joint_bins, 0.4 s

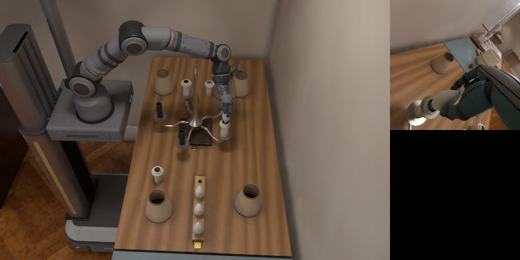R joints 3 41 18 78 128 -73 -68, 572 -24 235, 2 0 -100, 18 -98 1, 19, tips 11 18 105, 15 61 105, 5 38 58. Torso joints 591. Base. Camera 481 -927 1165, -2 65 -76, 100 4 1

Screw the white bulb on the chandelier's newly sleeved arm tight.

128 128 128 128 128 128 128 4 125 138 127 131 118 127 128 128 128 128 128 128 128
